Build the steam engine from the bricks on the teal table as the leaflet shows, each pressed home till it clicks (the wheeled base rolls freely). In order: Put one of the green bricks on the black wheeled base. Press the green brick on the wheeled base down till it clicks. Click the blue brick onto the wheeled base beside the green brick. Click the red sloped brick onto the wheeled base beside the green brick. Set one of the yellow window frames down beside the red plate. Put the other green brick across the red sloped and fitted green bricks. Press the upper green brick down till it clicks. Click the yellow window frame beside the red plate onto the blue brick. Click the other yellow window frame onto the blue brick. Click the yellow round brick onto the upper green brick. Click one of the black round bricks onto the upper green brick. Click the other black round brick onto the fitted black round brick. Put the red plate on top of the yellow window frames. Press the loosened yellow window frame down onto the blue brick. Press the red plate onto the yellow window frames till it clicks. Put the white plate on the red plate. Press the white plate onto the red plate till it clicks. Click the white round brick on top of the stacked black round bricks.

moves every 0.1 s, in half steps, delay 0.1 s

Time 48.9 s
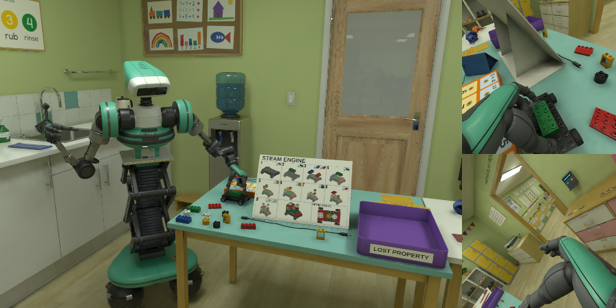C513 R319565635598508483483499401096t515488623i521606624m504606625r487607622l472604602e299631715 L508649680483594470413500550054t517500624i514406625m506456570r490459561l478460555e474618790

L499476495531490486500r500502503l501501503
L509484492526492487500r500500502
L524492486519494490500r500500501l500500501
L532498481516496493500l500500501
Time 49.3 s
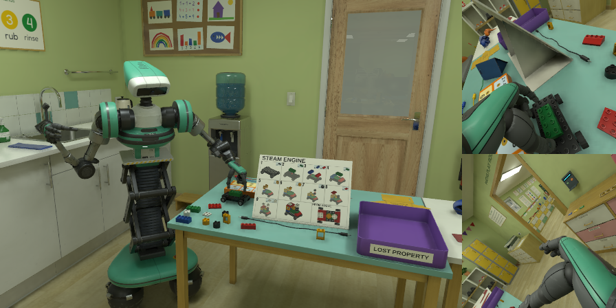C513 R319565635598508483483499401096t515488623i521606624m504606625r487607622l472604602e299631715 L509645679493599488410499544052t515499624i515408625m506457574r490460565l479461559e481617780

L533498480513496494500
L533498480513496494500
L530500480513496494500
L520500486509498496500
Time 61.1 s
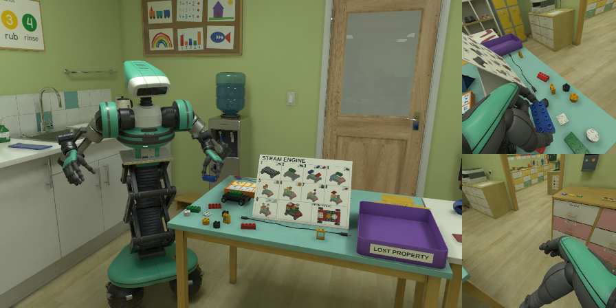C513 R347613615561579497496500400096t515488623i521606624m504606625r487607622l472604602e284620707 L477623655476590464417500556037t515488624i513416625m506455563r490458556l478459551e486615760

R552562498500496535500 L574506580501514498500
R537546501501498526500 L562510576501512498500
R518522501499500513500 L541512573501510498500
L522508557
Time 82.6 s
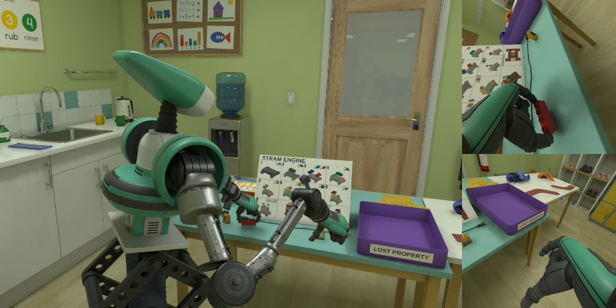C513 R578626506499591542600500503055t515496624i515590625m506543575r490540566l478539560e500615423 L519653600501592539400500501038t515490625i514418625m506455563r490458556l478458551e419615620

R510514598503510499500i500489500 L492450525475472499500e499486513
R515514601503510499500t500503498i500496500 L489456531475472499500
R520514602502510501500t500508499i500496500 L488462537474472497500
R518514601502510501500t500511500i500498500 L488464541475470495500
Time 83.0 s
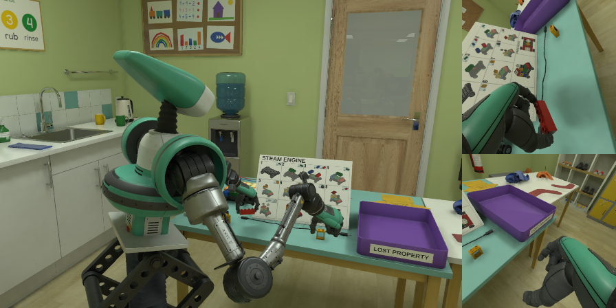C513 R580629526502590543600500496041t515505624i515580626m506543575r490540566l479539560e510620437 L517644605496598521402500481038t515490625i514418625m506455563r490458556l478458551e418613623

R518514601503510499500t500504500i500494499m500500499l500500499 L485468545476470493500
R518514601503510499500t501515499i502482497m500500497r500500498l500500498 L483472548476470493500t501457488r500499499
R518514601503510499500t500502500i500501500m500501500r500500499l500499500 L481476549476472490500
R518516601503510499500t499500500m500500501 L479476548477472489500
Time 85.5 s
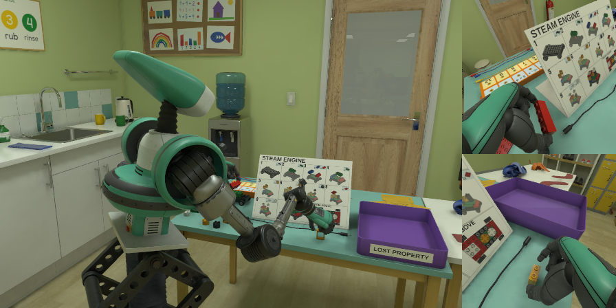C513 R591652575512588545597500475030t515516624i515578625m506543574r490540566l478539560e521620483 L503625633534590474440500420038t514490624i514418625m506455563r490457556l478458550e391608617

hold
hold
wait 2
Rt500503500i500498500
Rt500509500i500492500
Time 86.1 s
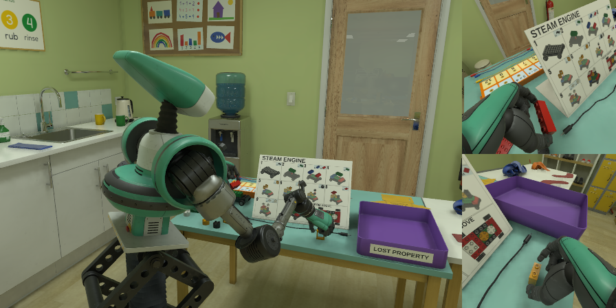C513 R591654575512589545597500475030t515516624i515578625m506543574r490540566l478539560e521620483 L503625633534590474440500420038t514490624i514418625m506455563r490457556l478458550e391608617

Rt500512500i500488500
Rt500511500i500488500
Rt500502500i500497500
Rt501508498i501492498m500500498r500501498l501501498 Lt505457488
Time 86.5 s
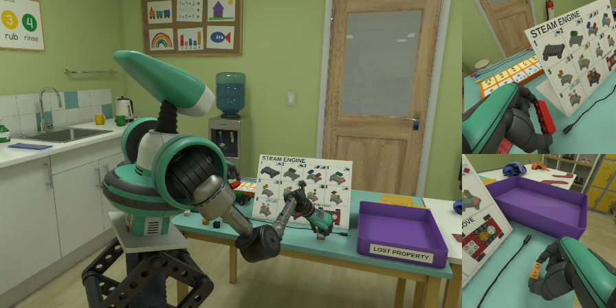C513 R591654575512588545597500475016t515525625i515569626m506543574r490540566l478539560e521620483 L503625633534590474440500420038t514490624i514418625m506455563r490457556l478458550e391608617

Rt501515496i502484495m500500497r500500497
Rt502518495i503482494m500500497r500500497l501501497
Rt502520494i503480494m500500497r500500497
Rm500500497r500500497l500500498
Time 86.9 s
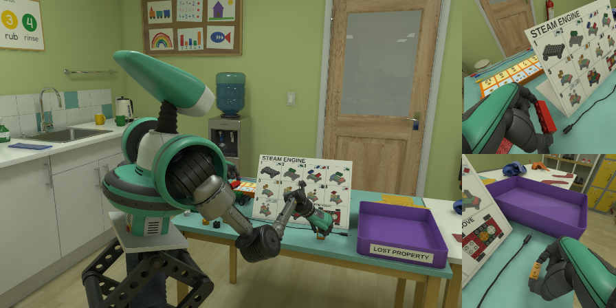C513 R591654575512588545597500475014t515526624i516567625m506543571r490540563l479540557e521620483 L503625633534590474440500420038t515490625i514418625m506455563r490457556l478458550e391608617

Rm500500497r500500497l500500498
Rm500500497r500500497l500500498
hold
R500496500m500500497r500501497l500501498
R499476497500498500500
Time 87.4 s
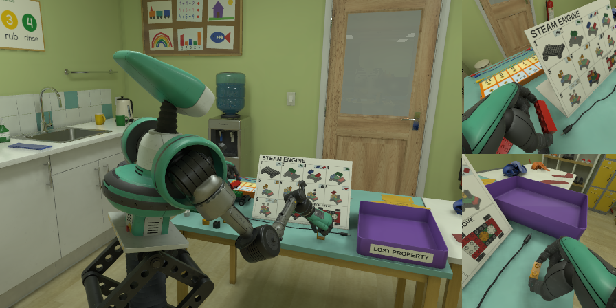C513 R591654575512588545597500475014t515527624i516567625m506543567r490540559l479540554e521620483 L503625633534590474440500420038t515490625i514418625m506455563r490457556l478458550e391608617

R499450490500496500500e515492486
R494436462499492502500m500501498r499501499l500501498e517494454
R487436430499486502500
R482448404497484501500
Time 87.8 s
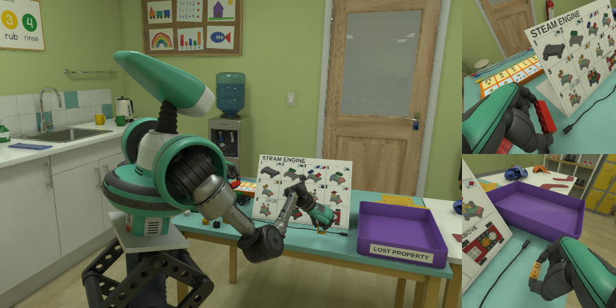C513 R590645572511589545597500477014t515527624i516567625m506544564r490541557l478541552e523620479 L503625633534590474440500420038t515490625i514418625m506455563r490457556l478458550e391608617

R479458393497486501500m500501499r500502499
R477468389497488501500
R478474387497488501500e484484384
R478478387497488501500e480474380
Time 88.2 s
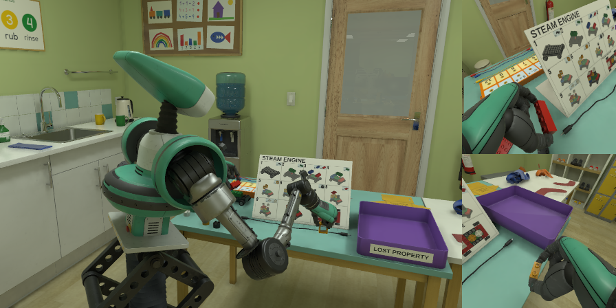C513 R586636551506589545599500487015t515527624i516567625m506545563r490543556l478542551e522620459 L503625633534590474440500420038t515490625i514418625m506455563r490457556l478458550e391608617

R476478386499488502500e474464378
R476480386499488502500e467452379
R478478387497488501500e462436378
R482474388497488501500e458418381
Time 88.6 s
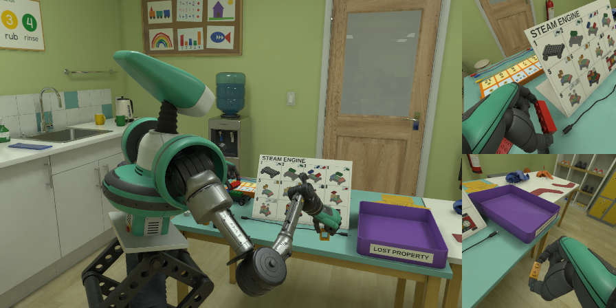C513 R581632528502590544600500495015t515527624i516567625m506545562r490543556l478542551e517613434 L503625633534590474440500420038t515490625i514418625m506455563r490457556l478458550e391608617

R486474390497488501500
R482474404498488499500
R476478426498490499500
R483486458
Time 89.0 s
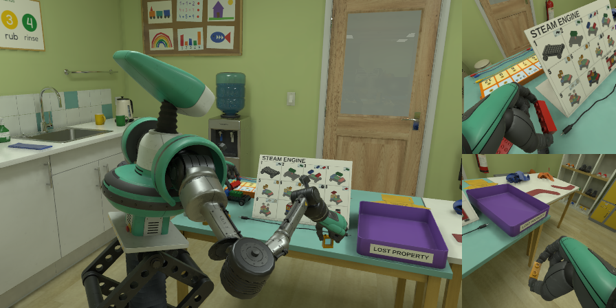C513 R577627506499590543600500503015t515527624i516567625m506545562r490543556l478542551e507596412 L503625633534590474440500420038t515490625i514418625m506455563r490457556l478458550e391608617

R494496483
R502500497499500502500
hold
hold
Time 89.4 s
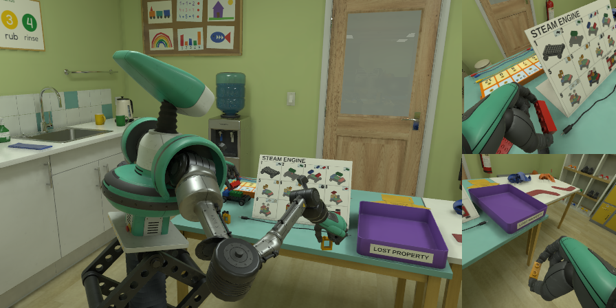C513 R574625501498590542600500506015t515527624i516567625m506545562r490543556l478542551e502595409 L503625633534590474440500420038t515490625i514418625m506455563r490457556l478458550e390608617

hold
hold
B498501499
B492505496
B484510491
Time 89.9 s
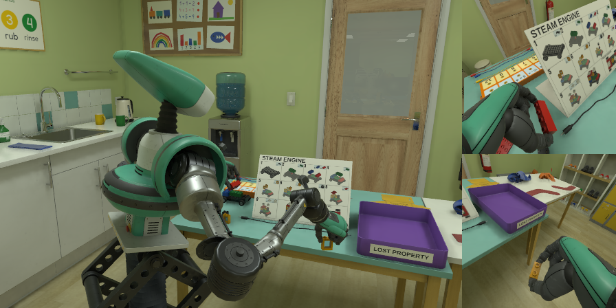C513 R574625500497591542600500506015t515527624i516567625m506545562r490543556l478542551e502595409 L503625633534590474440500420038t515490625i514418625m506455563r490457556l478458550e390608617

B475516486
B467521482
B460525478
B455528475
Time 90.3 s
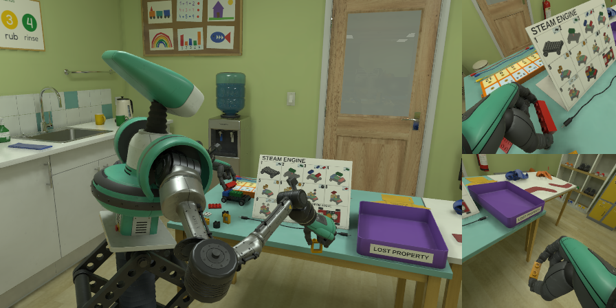C513 R560625495499591542600500501015t515527624i516567625m506545562r490543556l478542551e480595407 L495625631533591473437500423038t515490625i514418625m506455563r490457556l478458550e380608621

B452530473
B450531472
B450532472
B452531473
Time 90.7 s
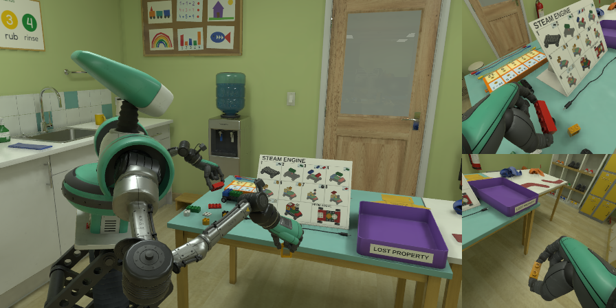C513 R538625488502591542600500494015t515527624i516567625m506545562r490543556l478542551e455595406 L482625629531591471431500427038t515490625i514418625m506455563r490457556l478458550e368608625

B455529475
B459526477
B464523480
B471518484
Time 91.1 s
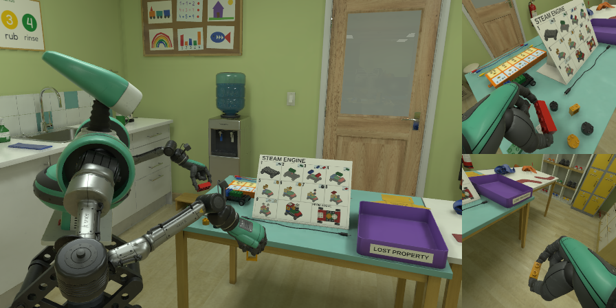C513 R513625483505591542599500487015t515527624i516567625m506545562r490543556l478542551e425595407 L468625627529590468426500432038t515490625i514418625m506455563r490457556l478458550e354608632

B480512489
B489507494
B496503497
Lt502457488 B498504497
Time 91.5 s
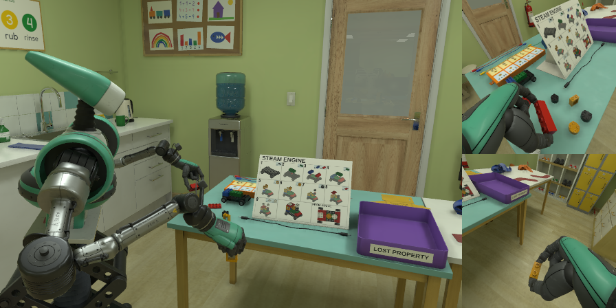C513 R501624482507591542599500483015t515527624i516567625m506545562r490543556l478542551e410595408 L460625627528590467424500435038t515490625i514418625m506455563r490457556l478458550e348608636

B497507495
B494513491
B492518488
B490523485
